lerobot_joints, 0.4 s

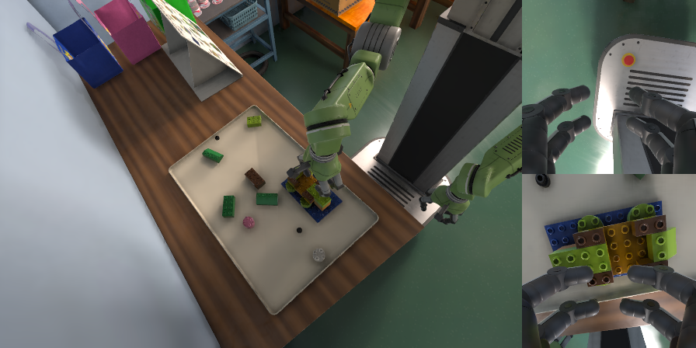R joints -22 -34 81 62 126 138 -110, 413 -72 831, 3 -2 -100, -19 -98 1, 31, tips 19 -22 131, 18 25 131, -18 18 130, -18 -18 130. L joints -7 -42 -6 111 159 74 -98, 124 192 559, 0 0 -100, 11 -99 0, 40, tips 18 28 146, 18 -28 146, -18 -28 146, -18 28 146. Torso joints 661. Base. Camera 640 134 1516, -16 -43 -89, -76 62 -17
{"right_j1.pos": -21.7, "right_j2.pos": -34.4, "right_j3.pos": 80.8, "right_j4.pos": 62.4, "right_j5.pos": 126.0, "right_j6.pos": 137.7, "right_j7.pos": -110.2, "right_grip.pos": 24, "right_thumb_x.pos": 18.9, "right_thumb_y.pos": -21.7, "right_thumb_z.pos": 130.9, "right_index_x.pos": 18.4, "right_index_y.pos": 25.0, "right_index_z.pos": 130.7, "right_middle_x.pos": -18.4, "right_middle_y.pos": 18.0, "right_middle_z.pos": 130.1, "right_ring_x.pos": -18.4, "right_ring_y.pos": -17.8, "right_ring_z.pos": 130.0, "left_j1.pos": -6.6, "left_j2.pos": -41.6, "left_j3.pos": -6.0, "left_j4.pos": 110.7, "left_j5.pos": 159.3, "left_j6.pos": 74.4, "left_j7.pos": -97.9, "left_grip.pos": 31, "left_thumb_x.pos": 18.4, "left_thumb_y.pos": 27.9, "left_thumb_z.pos": 146.2, "left_index_x.pos": 18.4, "left_index_y.pos": -27.7, "left_index_z.pos": 146.4, "left_middle_x.pos": -18.4, "left_middle_y.pos": -27.7, "left_middle_z.pos": 146.4, "left_ring_x.pos": -18.4, "left_ring_y.pos": 27.7, "left_ring_z.pos": 146.4, "t1.pos": 660.5, "forward.pos": 0.0, "left.pos": 0.0, "turn_left.pos": 0.0}

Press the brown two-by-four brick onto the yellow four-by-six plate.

{"right_j1.pos": -9.2, "right_j2.pos": -18.6, "right_j3.pos": 71.3, "right_j4.pos": 56.9, "right_j5.pos": 125.1, "right_j6.pos": 140.3, "right_j7.pos": -85.9, "right_grip.pos": 20, "right_thumb_x.pos": 18.9, "right_thumb_y.pos": -21.0, "right_thumb_z.pos": 130.9, "right_index_x.pos": 18.4, "right_index_y.pos": 21.4, "right_index_z.pos": 130.6, "right_middle_x.pos": -18.4, "right_middle_y.pos": 20.1, "right_middle_z.pos": 130.2, "right_ring_x.pos": -18.4, "right_ring_y.pos": -19.8, "right_ring_z.pos": 130.2, "left_j1.pos": -6.6, "left_j2.pos": -41.6, "left_j3.pos": -6.0, "left_j4.pos": 110.7, "left_j5.pos": 159.3, "left_j6.pos": 74.3, "left_j7.pos": -97.9, "left_grip.pos": 32, "left_thumb_x.pos": 18.4, "left_thumb_y.pos": 28.2, "left_thumb_z.pos": 146.2, "left_index_x.pos": 18.4, "left_index_y.pos": -28.2, "left_index_z.pos": 146.4, "left_middle_x.pos": -18.4, "left_middle_y.pos": -28.2, "left_middle_z.pos": 146.4, "left_ring_x.pos": -18.4, "left_ring_y.pos": 28.2, "left_ring_z.pos": 146.4, "t1.pos": 660.6, "forward.pos": 0.1, "left.pos": -0.1, "turn_left.pos": 0.0}
